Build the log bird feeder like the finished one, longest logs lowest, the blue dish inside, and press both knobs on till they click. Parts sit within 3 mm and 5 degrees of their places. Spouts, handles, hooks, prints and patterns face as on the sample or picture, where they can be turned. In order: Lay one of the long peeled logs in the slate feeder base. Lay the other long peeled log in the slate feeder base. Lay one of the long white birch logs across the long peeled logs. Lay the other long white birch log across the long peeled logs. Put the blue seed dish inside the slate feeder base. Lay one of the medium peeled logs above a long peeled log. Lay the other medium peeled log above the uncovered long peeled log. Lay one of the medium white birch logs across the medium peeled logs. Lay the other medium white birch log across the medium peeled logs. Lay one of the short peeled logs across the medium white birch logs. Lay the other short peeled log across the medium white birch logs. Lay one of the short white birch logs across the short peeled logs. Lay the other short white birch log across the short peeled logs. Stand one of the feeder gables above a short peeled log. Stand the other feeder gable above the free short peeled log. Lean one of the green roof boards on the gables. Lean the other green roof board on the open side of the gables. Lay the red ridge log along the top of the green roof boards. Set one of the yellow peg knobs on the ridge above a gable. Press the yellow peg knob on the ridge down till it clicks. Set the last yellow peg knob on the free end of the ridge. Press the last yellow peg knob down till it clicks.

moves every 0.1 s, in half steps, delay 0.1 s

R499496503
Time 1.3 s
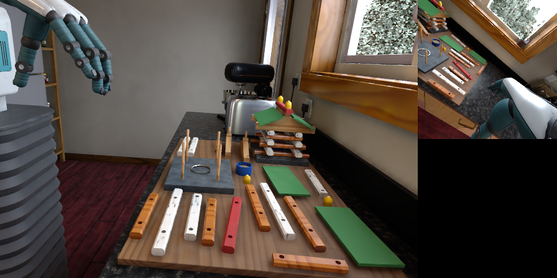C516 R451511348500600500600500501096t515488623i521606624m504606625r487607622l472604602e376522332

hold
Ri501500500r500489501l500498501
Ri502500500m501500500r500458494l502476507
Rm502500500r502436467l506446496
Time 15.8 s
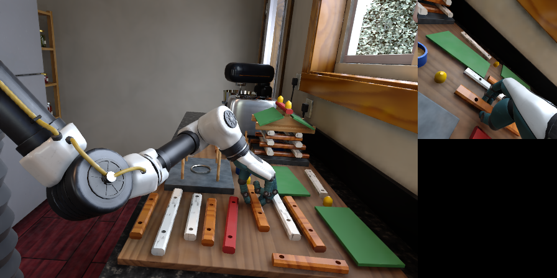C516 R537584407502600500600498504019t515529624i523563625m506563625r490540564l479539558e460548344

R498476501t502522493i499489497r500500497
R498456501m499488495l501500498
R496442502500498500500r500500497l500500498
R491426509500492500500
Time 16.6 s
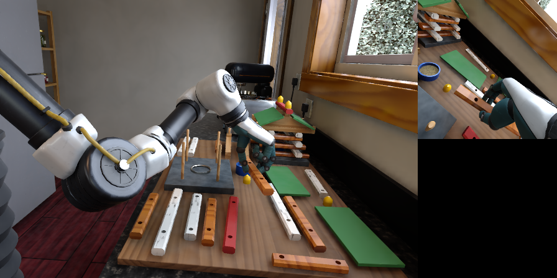C516 R533561413503600501598497518019t515529624i524563625m506562625r490541558l479539553e465543344

R440424576500440500500
R439442578500438500500
R439454578500436500500r499501499l500501499
R441466577500436500500
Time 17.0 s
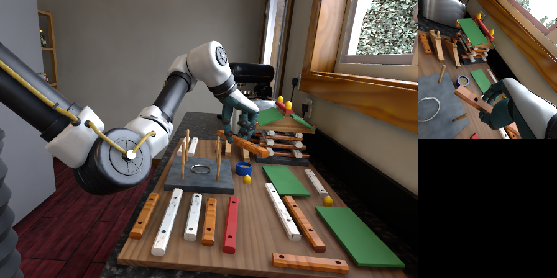C516 R522548427502600501583497556019t515529624i524563625m506562625r490541557l479540552e465542353

R438472577500438500500
R438480577501438502500
R438484577501438502500
R441492577500436500500
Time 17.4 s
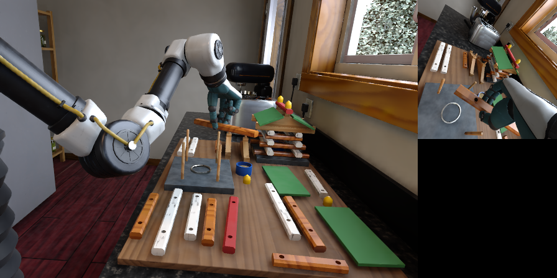C516 R510543443501600502552498586019t515529624i524563625m506562625r490542556l478541551e462540365

R442498575500438500500
R443508569500442500500
R451514559502452499500
R464520543502464499500
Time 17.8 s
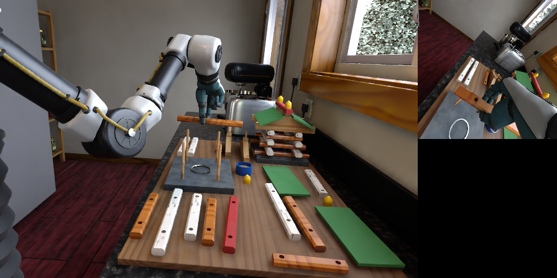C516 R499544458500600501513499599019t515529624i524563625m506562625r490542556l478541551e457537377

R480524522500480500500
R491520509500492500500
R496510500
hold
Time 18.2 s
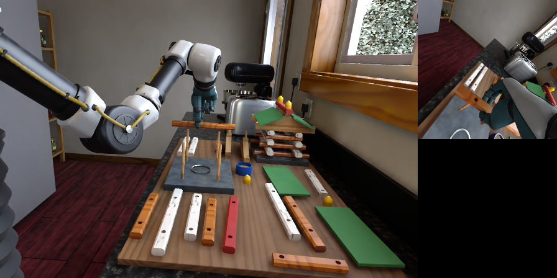C516 R496549463500600502500498600019t515529624i524563625m506562625r490542556l478541551e455536381

hold
R497496499
Ri498489496m499489496r500501499l501499502
hold
Rl501499502
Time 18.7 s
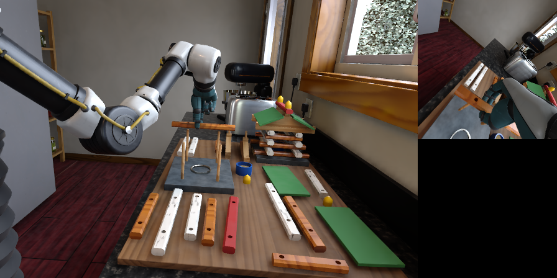C516 R496549462500600502500498600019t515529624i523563625m506562625r490542556l478540552e455536381

Rl501499501
Rl501499501
Rl502499501
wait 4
R496496502504496498500
R497498504503494496500
R497500504503496496500
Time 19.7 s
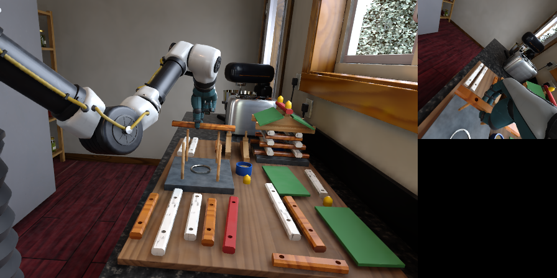C516 R496549463500600502499498600019t515529624i523563625m506562625r490543556l480539554e455537381

R496502502
R497504499
R496506497
R496508497
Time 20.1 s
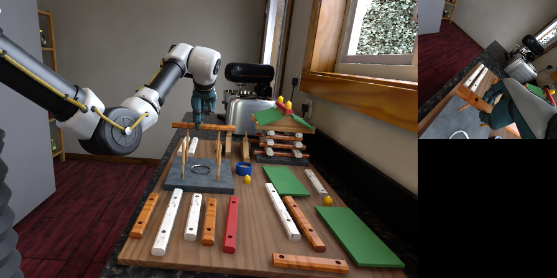C516 R496550463502600504497496600019t515529624i523563625m506562625r490543556l480539554e454537381

R496510497
R497506499
hold
hold
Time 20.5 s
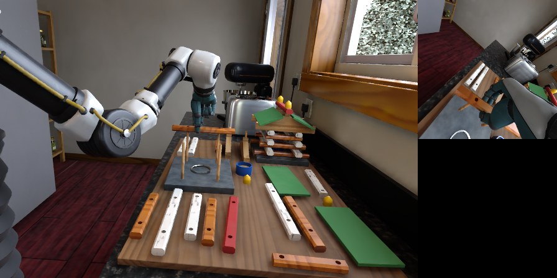C516 R496553463502600504497497600019t515529624i523563625m506562625r490543556l480539554e454538380

hold
R497510499
R497526499
R496546497
R497556499
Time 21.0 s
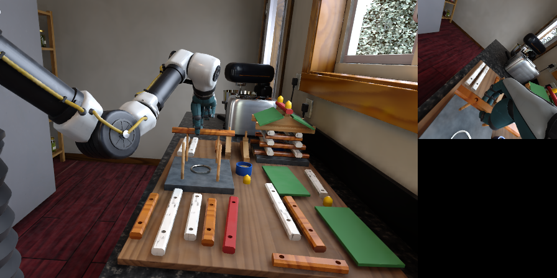C516 R496555463502600503497497600019t515529624i523563625m506562625r490543556l480539554e453539379

R497566499
R497568499
R495564498
R495556498
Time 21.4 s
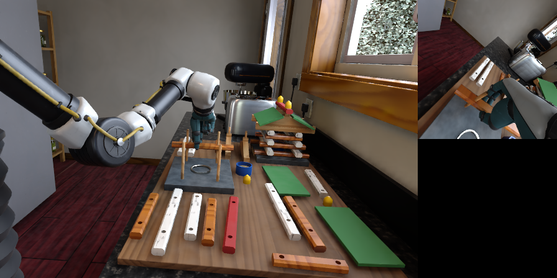C516 R496568463502600503497497600019t515529624i523563625m506562625r490543556l480539554e451542377

R497542499
R499526498
R497510499
hold
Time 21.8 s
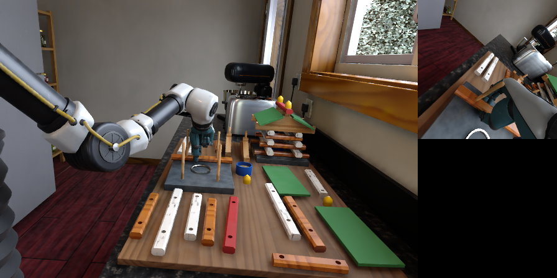C516 R496578463502600503497497600019t515529624i523563625m506562625r490543556l480539554e450544376

hold
Rt501511497i499494498m500494498l500499500
Rt501500500i500499500m500499500l500500501
Rt500498500i500502500m500502500l500501500
Rt500496500i500504500m500504500l500501500
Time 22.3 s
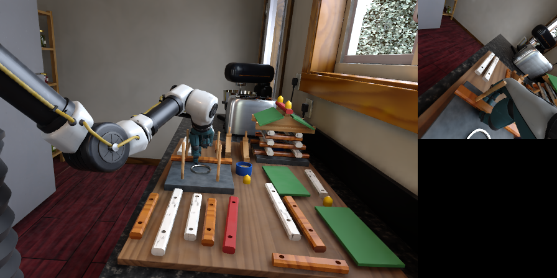C516 R496578463502600503497497600021t515528624i523563625m506563626r490543556l479538554e449544376

Rt500494500i500507500m500508499r500499502l500500501
Rt500494500r500498506l501499502
Rt500494500m500504500r500499504l500500502
Rr500497504l500501504
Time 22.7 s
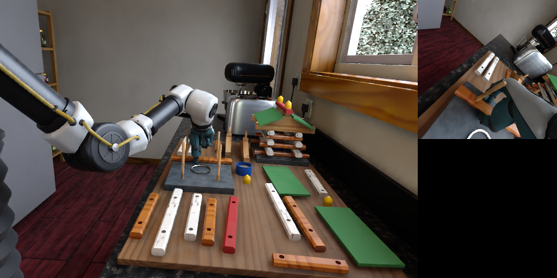C516 R496578463502600504497497600031t515524624i523570625m506570625r490541559l479538555e449544376

R498490496t500495501r500499505l500501503
R498474496l500501503
R497452499t500500501l501500502
R498434501t500503500r500500502
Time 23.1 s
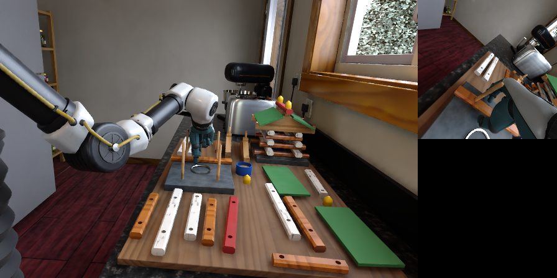C516 R496576463502600503497497600036t515519625i523571625m506571626r490540564l478539559e450544376

R497426499
R500420496500502500500t500502500r500500501
R513416482500512500500
R535416459500526500500t500501500
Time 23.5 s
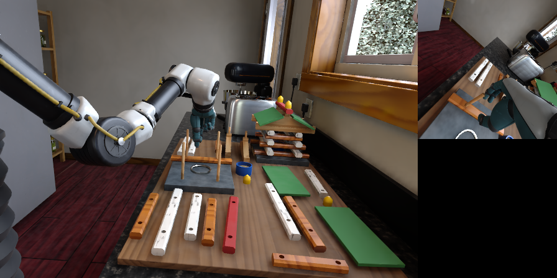C516 R496562463502600504498496600033t515522625i523571625m506571626r490540566l479539560e452541377

R558428432501540502500
R576448412501552502500
R587472402499560503500
R589488401498562501500
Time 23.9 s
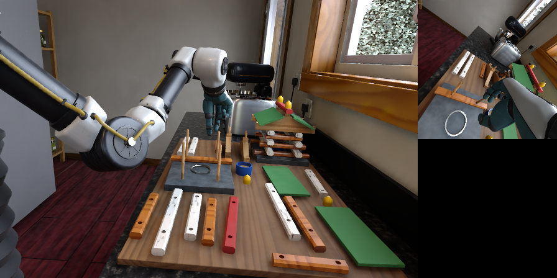C516 R509550449502600503528496596033t515523625i523571625m506571626r490540566l479539560e460540369

R589500401500564500500
R589508401500564500500
R587514402500564500500
R589520401500564500500
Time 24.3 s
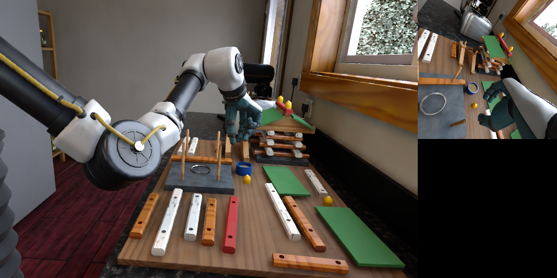C516 R527551429502600502566497575033t515523625i523571625m506571626r490540566l479539560e469538351

R587526402500562500500
R586532404500560500500
R583538408500560500500
R582546409500558500500
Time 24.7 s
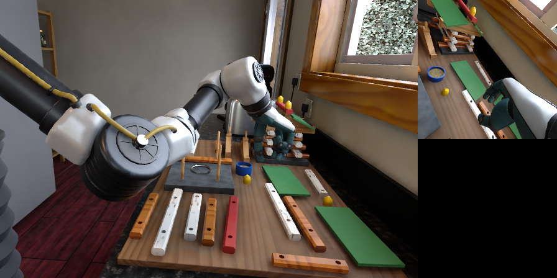C516 R545557410503600501591497541033t515523625i523571625m506571626r490540566l479539560e474534338

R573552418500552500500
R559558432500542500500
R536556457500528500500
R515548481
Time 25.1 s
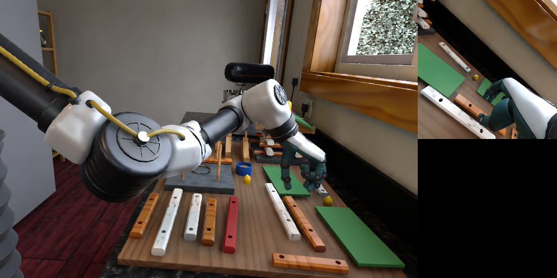C516 R559568394502600501600498509033t515523625i523571625m506571626r490540566l479539560e476532335

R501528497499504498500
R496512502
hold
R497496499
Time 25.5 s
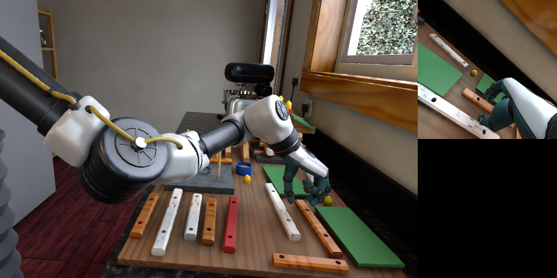C516 R561574393503600501600497505033t515523625i523571625m506571626r490540566l479539560e474534337

hold
R498494496t500506500i500495500m500494500
R505490488498500496500
R512484476499500494500i500495500
R523482461501500488500t500504499m500498499
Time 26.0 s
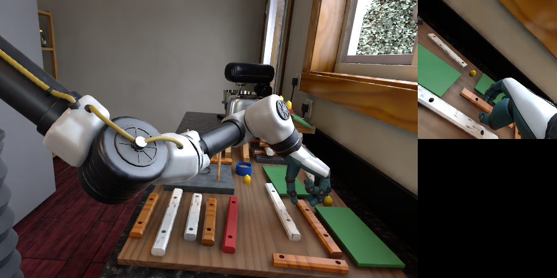C516 R562573392504600500600496506023t515528625i523566625m506566626r490540566l479539560e474534337

R529484451502500486500t500510497i500495499m500495498r500501498l500500498
R521500462501500488500t499500500i500499500m501500500r500501500l500500499
R509514482t500498501r500500501l500500501
R501516497m500502501l500500501
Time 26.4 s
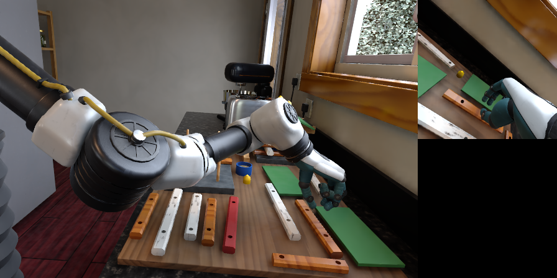C516 R567572384511599501599489506015t515533623i523563625m506563625r490541565l479539559e476531328

hold
Rt500499500
R496496500
hold
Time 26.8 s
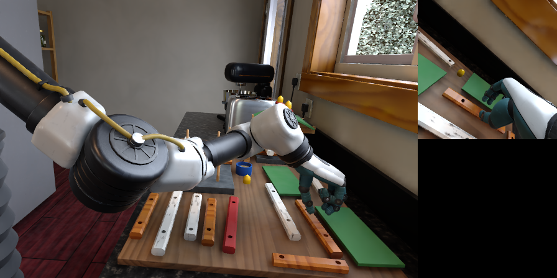C516 R567574384512599501599488506020t515530625i523564625m506564625r490540566l479539560e475532329

hold
R497512499
R498526501
R496534502
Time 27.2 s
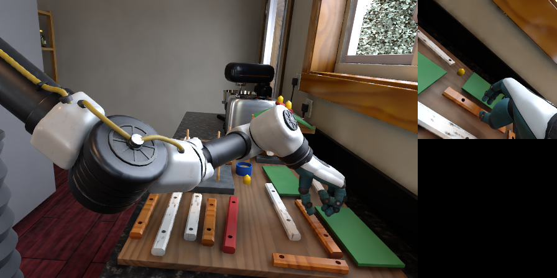C516 R567576384511599501599489506020t515529625i523564625m506564625r490540566l479539560e475532329

R496526502499502498500
R496518500
R497508499
R490502498
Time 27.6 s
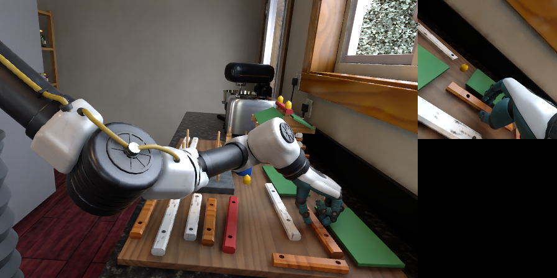C516 R567581384512599500599488505021t515529625i523564625m506564625r490540566l479539560e473535332

R483502497
R477500498i501500500
R474500498t500501500
R479498499i500499500
